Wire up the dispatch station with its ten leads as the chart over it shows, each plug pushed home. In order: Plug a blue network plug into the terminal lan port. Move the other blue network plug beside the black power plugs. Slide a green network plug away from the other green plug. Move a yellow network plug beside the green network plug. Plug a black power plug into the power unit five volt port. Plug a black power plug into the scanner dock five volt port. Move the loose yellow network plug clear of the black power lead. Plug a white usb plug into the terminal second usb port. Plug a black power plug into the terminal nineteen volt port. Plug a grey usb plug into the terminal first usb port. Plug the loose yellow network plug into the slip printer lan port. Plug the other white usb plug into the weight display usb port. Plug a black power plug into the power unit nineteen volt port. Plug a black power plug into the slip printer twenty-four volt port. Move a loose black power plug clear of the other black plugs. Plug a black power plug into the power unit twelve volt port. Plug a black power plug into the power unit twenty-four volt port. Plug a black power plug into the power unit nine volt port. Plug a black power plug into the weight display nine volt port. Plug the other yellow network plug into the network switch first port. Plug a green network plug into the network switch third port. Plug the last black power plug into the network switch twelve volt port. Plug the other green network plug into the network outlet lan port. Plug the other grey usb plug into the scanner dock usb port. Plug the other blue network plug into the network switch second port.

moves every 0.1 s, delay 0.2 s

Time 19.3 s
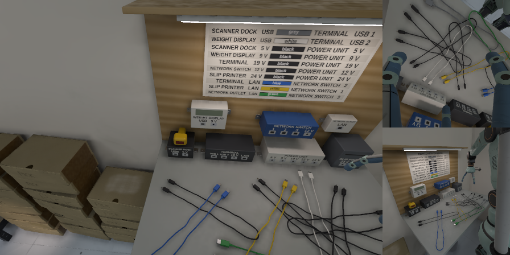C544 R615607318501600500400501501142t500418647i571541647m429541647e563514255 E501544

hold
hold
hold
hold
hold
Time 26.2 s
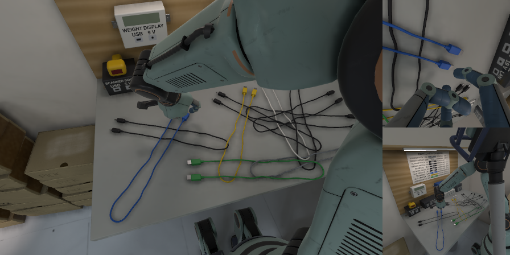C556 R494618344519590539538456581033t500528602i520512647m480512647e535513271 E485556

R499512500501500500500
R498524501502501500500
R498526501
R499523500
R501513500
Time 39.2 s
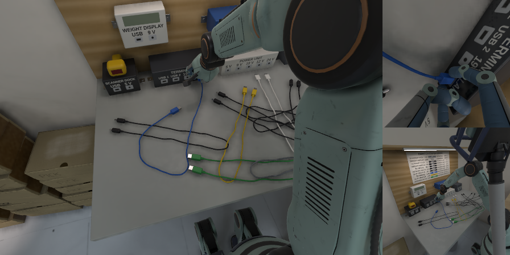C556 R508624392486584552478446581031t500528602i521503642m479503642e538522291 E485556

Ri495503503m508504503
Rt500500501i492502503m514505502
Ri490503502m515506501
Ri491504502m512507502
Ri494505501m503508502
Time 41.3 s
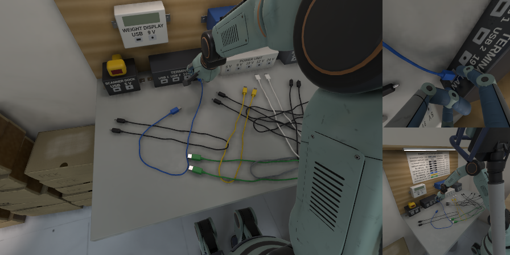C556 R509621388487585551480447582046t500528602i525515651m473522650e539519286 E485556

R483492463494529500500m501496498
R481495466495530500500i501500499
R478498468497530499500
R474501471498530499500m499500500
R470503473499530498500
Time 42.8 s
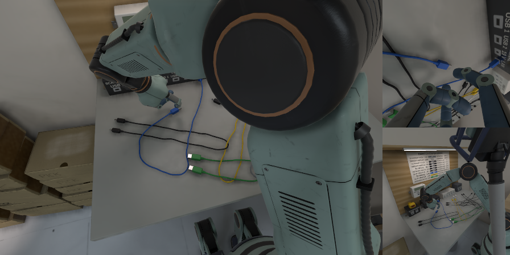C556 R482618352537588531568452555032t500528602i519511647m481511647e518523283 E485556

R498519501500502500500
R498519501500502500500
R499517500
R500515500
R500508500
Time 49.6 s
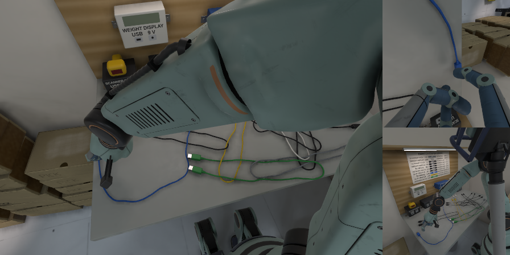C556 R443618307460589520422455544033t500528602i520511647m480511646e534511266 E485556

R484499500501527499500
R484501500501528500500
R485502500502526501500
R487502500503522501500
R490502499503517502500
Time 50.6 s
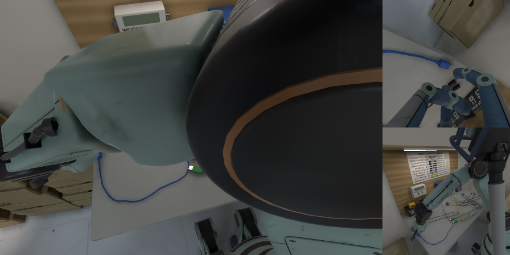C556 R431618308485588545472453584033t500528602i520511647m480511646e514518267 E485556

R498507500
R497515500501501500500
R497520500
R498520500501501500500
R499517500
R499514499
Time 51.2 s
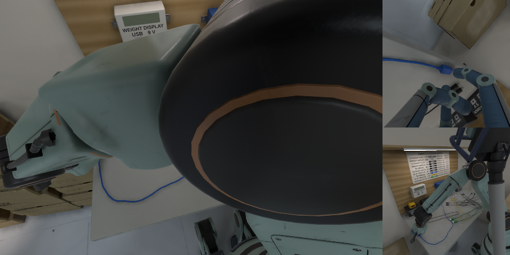C556 R430624308485588545473452584033t500528602i520511647m480511646e511520267 E485556

R500508500
hold
hold
hold
Ri486492497m513493498
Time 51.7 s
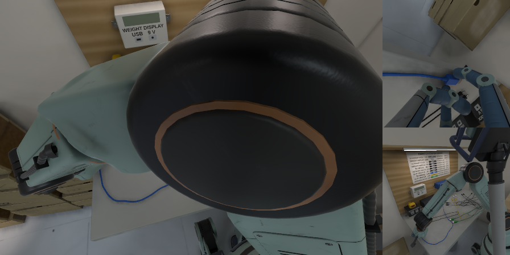C556 R430630308485588546473452584033t500528602i520511647m480511646e508522268 E485556

Ri483491494m516491495
Ri483490493m517491494
Ri481491489m519491490
Ri480493488m520493489
Ri480495489m519495490
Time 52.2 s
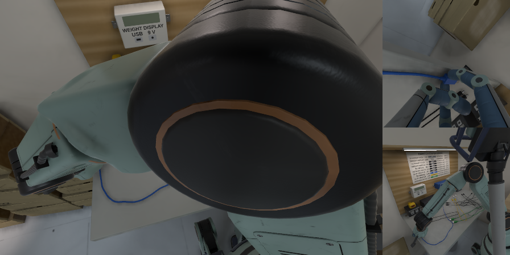C556 R430630308485588546473452583022t500528602i513504646m486504646e508522268 E485556

Rm519497490
Ri480497490
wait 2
R501490500
R503480501500503500500
R513481505500511500500
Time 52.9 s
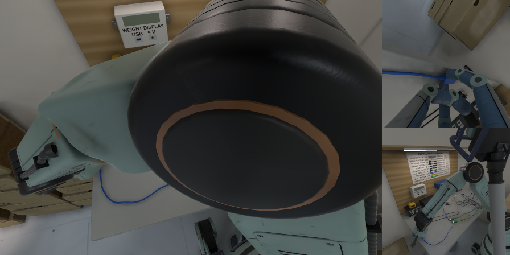C556 R430629308485588546473452583021t500528602i513502645m486503645e508522268 E485556

R522488508500519499500
R525493510500522499500
R524497510501521500500
R518504507502515500500
R511511505502510499500
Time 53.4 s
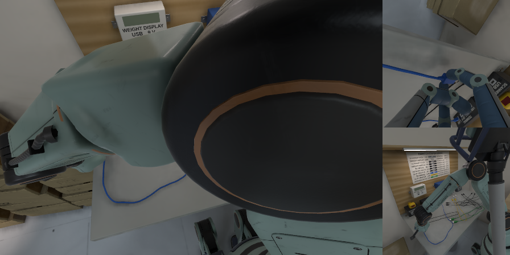C556 R438622311497588548493452587021t500528602i513502645m486502645e512519267 E485556

R505516502
R501516501
R500510500500500500500
hold
hold
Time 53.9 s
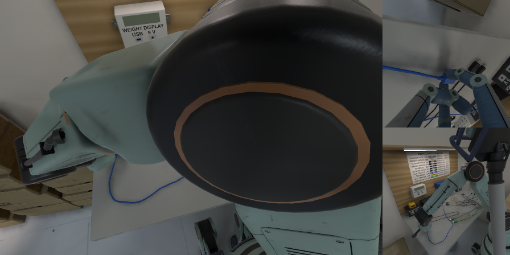C556 R444627314505587550507450586020t500528602i513502645m486502645e510521269 E485556

hold
Ri510506498m489506499
Rm490506498
Rm490506498
Ri509506501m493505501
Ri502504503m500503503
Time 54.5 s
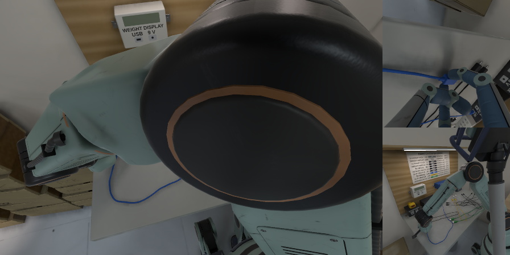C556 R444628314505587550507450586028t500528602i517505643m481506644e509522269 E485556

Rt500500499i498503503m503502503
Rm504501502
Ri497500501m503500501
Rt500500501
Rm501500500
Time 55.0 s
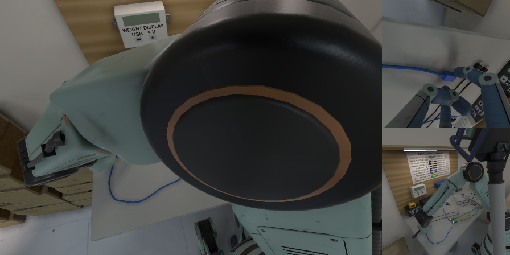C556 R444628314505587550507450586035t500528601i522511646m478511646e509522269 E485556

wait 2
R501488500
R504477500499498500500
R514476499496490499500
R526482499493481497500
R534487499492475496500
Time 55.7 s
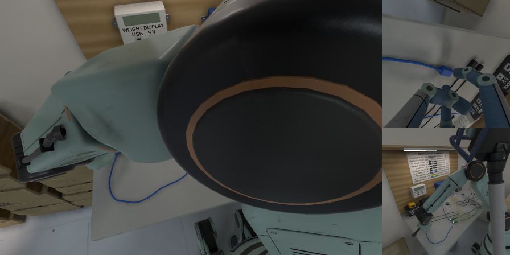C556 R444623314504587549506451587034t500528602i520511646m480511647e513520268 E485556

R536492499492473497500
R536494499493472498500
R537495498493472498500
R537496498494472499500
R536497499495471501500
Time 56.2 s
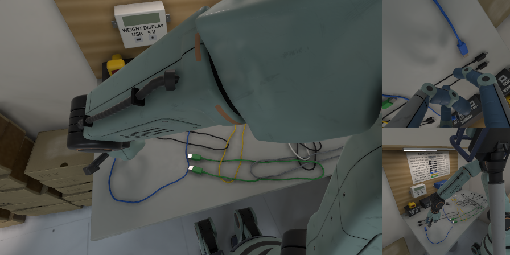C556 R461617313489593536464462585033t500528603i520511646m480511647e536510264 E485556

R535499499497471501500
R534500498498472502500
R532501498499473503500
R532502498499473504500
R531503499500474505500
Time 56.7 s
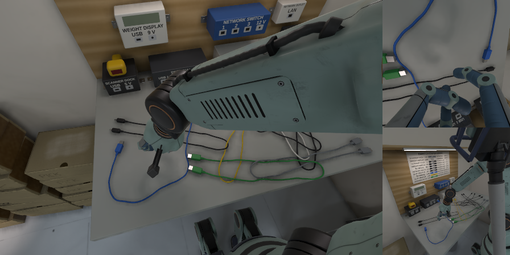C556 R480616312473594520427466559033t500528602i520511646m480511647e553507254 E485556

R532504499501474506500
R533505499503473506500
R531504499504474507500
R528504499503477507500
R522503500503482506500
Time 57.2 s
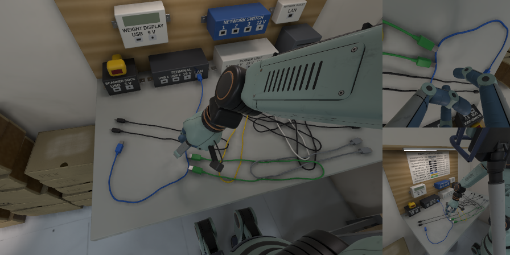C556 R498617311458591504411458518033t500528602i520511646m480511647e553506246 E485556

R514503500503489504500
R506501500502495502500
R502500500500498500500
hold
R500501500
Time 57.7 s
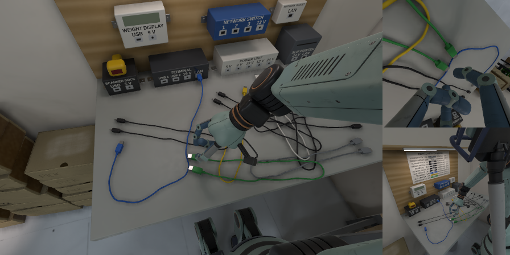C556 R508618310449586495415449492033t500528602i520511646m480511647e549506249 E485556

R500503499500500499500
R500510499500500498500
R500516500500500498500
R500520500500500498500
R500519499
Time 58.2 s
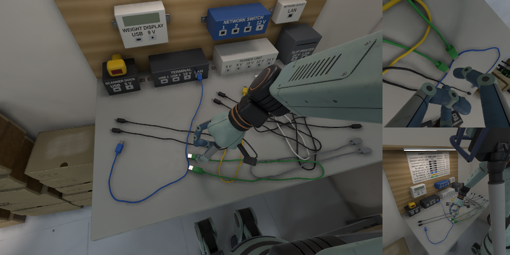C556 R508620310451587495414450491033t500528603i520511646m480511647e549507250 E485556

R500516500
R500512500
R500507500
hold
hold
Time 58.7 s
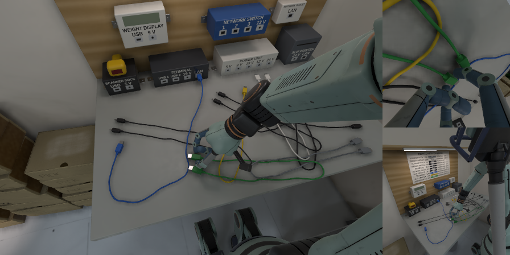C556 R508629310452588495413452491033t500528602i520511646m480511647e547508258 E485556

hold
hold
hold
Ri489494500m511494500
Ri484491495m516491495
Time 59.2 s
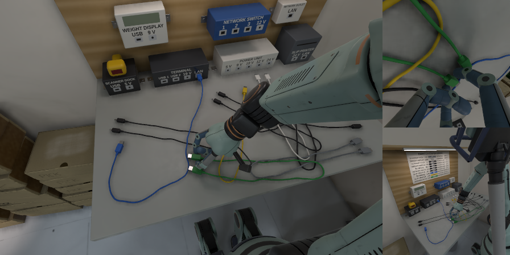C556 R508630310452588495413452491033t500528602i520511646m480511647e547508258 E485556

Ri483491493m517490493
Ri480490488m520488487
Ri478492487m521490487
Ri477496486
Ri475500486
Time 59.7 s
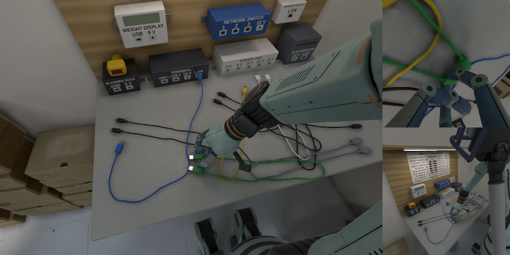C556 R508630310452588495413452491021t500528603i512502644m486505646e547508258 E485556

hold
Rm521492488
R500501500500500499500t500500499i477502488m521491488
hold
hold
R500491500
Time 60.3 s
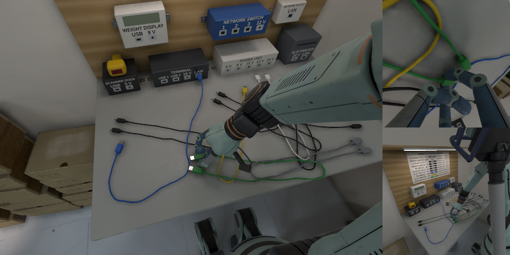C556 R508630310452588495413452491020t500528602i511500643m486505646e547508258 E485556

R500481500
R500477500
R500480500
R500488500
hold
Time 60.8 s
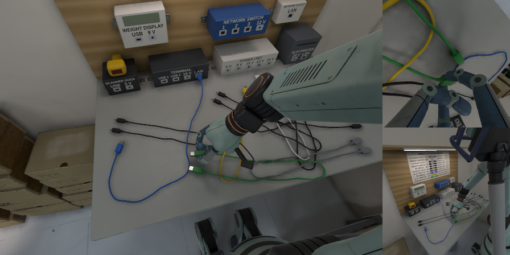C556 R508623310453588495412452491020t500528601i510501643m484502646e549507252 E485556

hold
hold
R488498497501498501500
R475495492502496502500
R462493487504493503500
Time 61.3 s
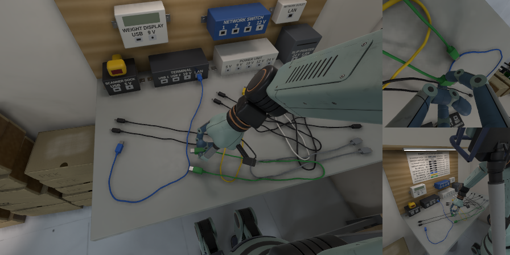C556 R508620310453588495412452491020t500528602i509502643m483501646e549506249 E485556

R453493484505492503500
R448498483505491503500
R447503483505491504500
R450509484505491504500
R457514486504493504500
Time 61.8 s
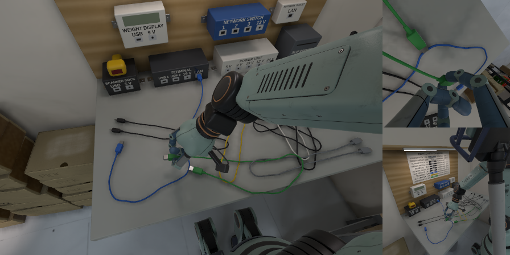C556 R487618303450587495416450477020t500528601i509502643m483501646e552506250 E485556

R469517490503495503500
R483518494502497502500
R493518497501499502500
R498517499
R500511500
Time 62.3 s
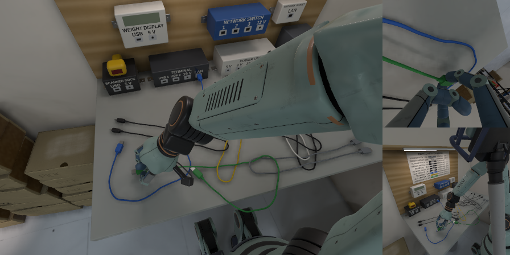C556 R468625297447585495422449464020t500528602i509502643m483501646e546508261 E485556

R500503501
hold
hold
Rt500500501i499503499m504501498
Ri510506499m489506499
Rt500500499m490506498
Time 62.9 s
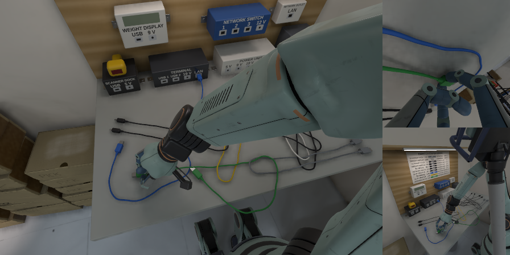C556 R467630296446584495423448464020t500528602i509503642m483501646e542510264 E485556

Ri510505498m490505498
Rt500500499i510506502m498504501
Ri504504504m504504502
Rt500500501i500502504m507503502
Ri497500503m506502501
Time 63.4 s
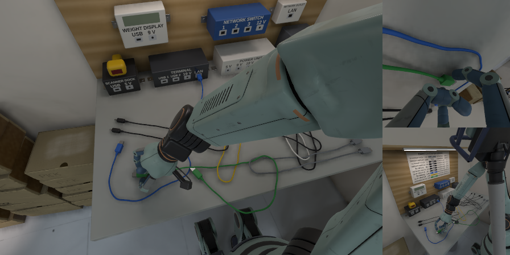C556 R467630296446584495423448464037t500528601i520510641m473507644e542510264 E485556

Rt500500501
Rm502501500
Ri499499501
Ri499499501
Ri499498501
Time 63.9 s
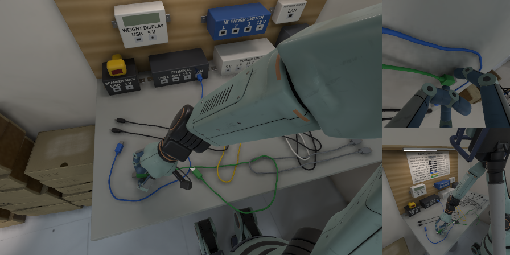C556 R467630296446584495423448464034t500528602i520512646m479511646e542510264 E485556

Ri499498501
hold
R499499500i500498500
R499489500i501498499
R502479502500502499500
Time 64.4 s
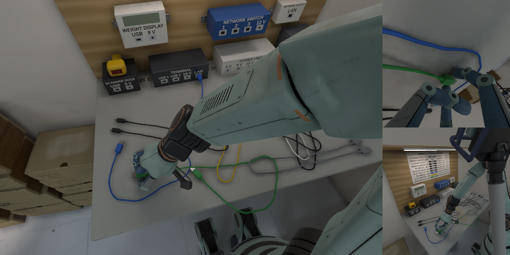C556 R467630296446584495423448464033t500528602i519511647m480511646e542509264 E485556

R514477512497509496500i501501499
R525481523494517493500i500502500
R533487531493523492500
R536492535493526491500
R538494536493528491500
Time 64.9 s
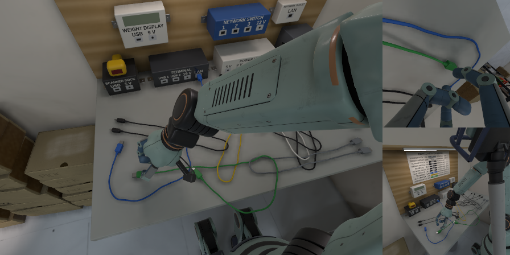C556 R472621302450586498416451477033t500528602i520510646m480511646e549508257 E485556

R538494536494529491500
R537495535495528492500
R538496536496529493500
R538496536497530494500
R537497535498530494500
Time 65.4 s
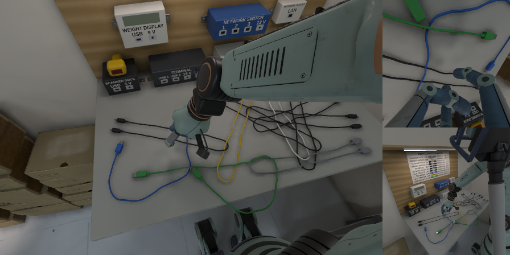C556 R493617321464593509411463527033t500528602i520511646m480511646e550507254 E485556

R538499536500530495500
R538500537501530496500
R537501536501529496500
R538502536502530497500
R537503535504530498500
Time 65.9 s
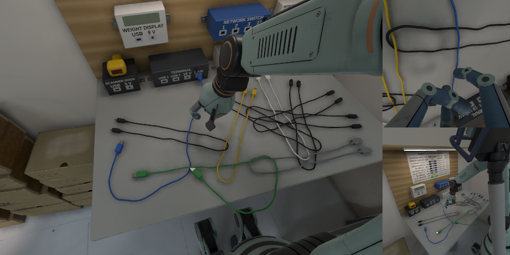C556 R513615340480596521436471571033t500528602i520511646m480511646e548508258 E485556

R538504535505530499500
R538504536505530499500
R538504536506529500500
R535505534507527501500
R533504531508525501500
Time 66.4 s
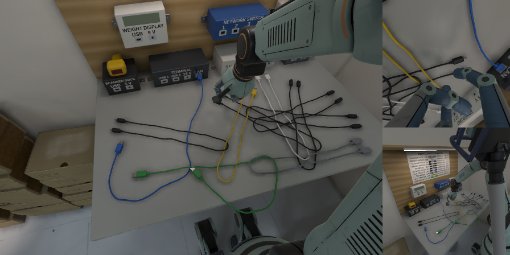C556 R532617358496595532478468592033t500528602i520511646m480511646e546510267 E485556

R526503524506520501500
R518502517505514501500
R510502509
hold
hold
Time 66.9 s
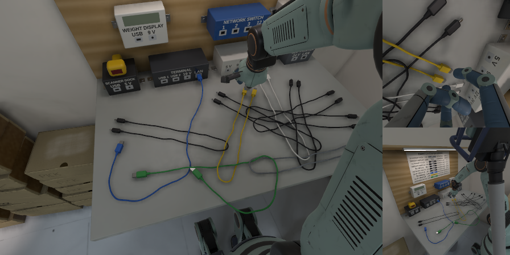C556 R549618374509591541519458589033t500528602i520511646m480511646e546513276 E485556

hold
R499508500500504499500
R497516499501507499500
R497520499501506500500
R499519499501504500500
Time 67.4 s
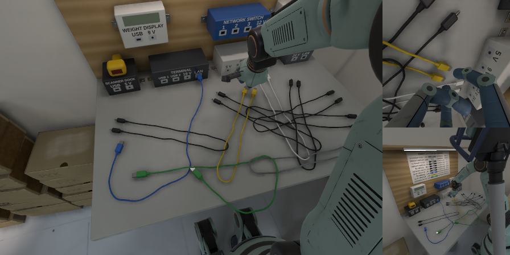C556 R550619376512590542523457587033t500528602i520511646m480511646e546514277 E485556

R501517499
R502513499
R501507500
hold
Rm500500501
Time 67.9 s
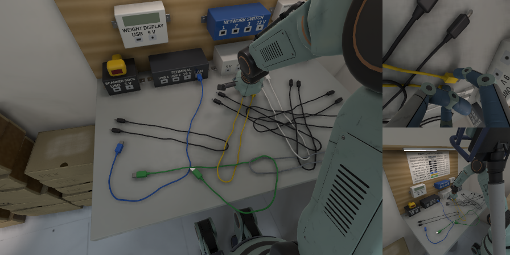C556 R550629375515590542529455585033t500528602i520511646m480511646e545516282 E485556

R501500499
hold
R500500500i488493499m513492498
Ri484491495m517490494
Ri483490493m517490492
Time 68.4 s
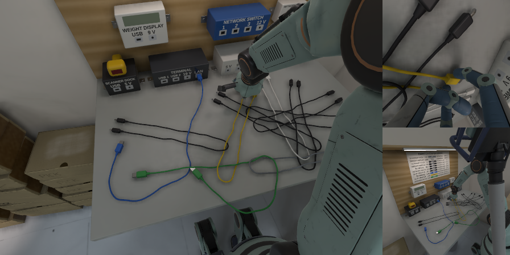C556 R550629375515590542529455585033t500528602i520511646m480512647e545516283 E485556

Ri480490488m520490487
Ri479492488m521493487
Ri480495489m521496489
Ri480497490m520498490
hold
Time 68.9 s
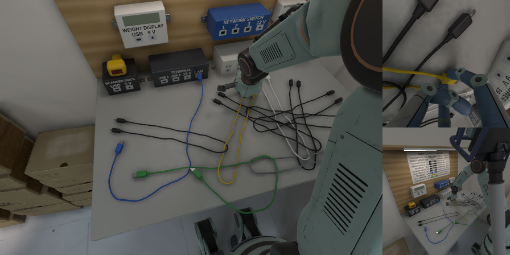C556 R550629375515589542529455585020t500528602i513502645m487501644e545516283 E485556

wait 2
R499489499
R496478497498497500500
R485478488495488499500
R473485480492479498500
R467489475491474499500
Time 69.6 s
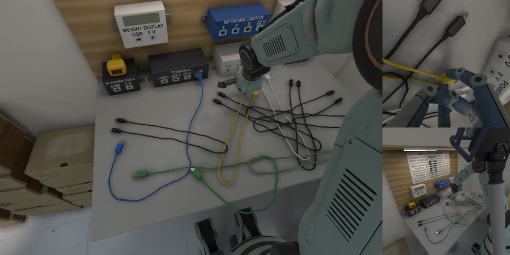C556 R549624374513590541525457587020t500528602i513502645m487501644e545515280 E485556

R466491474491472499500
R465493473492471500500
R464493472492470501500
R465493473493471502500
R465495473494470502500
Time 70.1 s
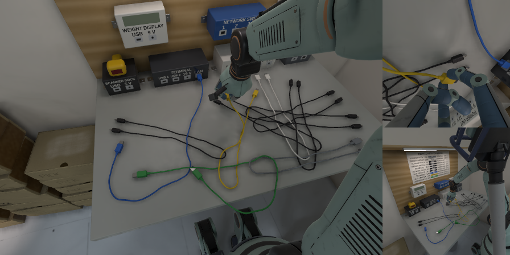C556 R532619361500595531483469594020t500528602i513502645m487501644e545511270 E485556

R465497473496470503500
R465498473496470504500
R466499474497471505500
R467501474498472505500
R467503474499472506500
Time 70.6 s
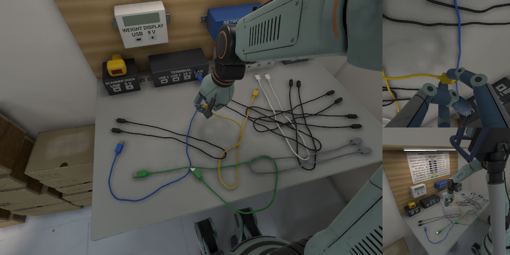C556 R513616346484597518437476574020t500528602i513502645m487501644e546509264 E485556

R467504474500472507500
R467505475501473508500
R467506474502473508500
R467507475503473509500
R468507475504474509500
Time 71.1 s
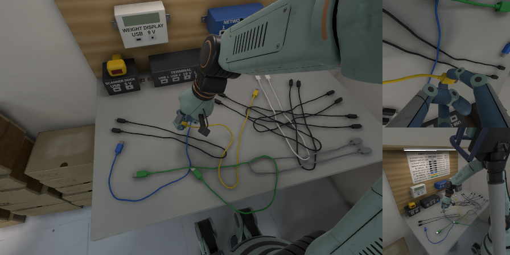C556 R493618330466594504410467529020t500528602i513502645m487501644e545509263 E485556

R470507476504476509500
R473507479504478509500
R480510485503484507500
R488515491502491505500
R494517496501495503500
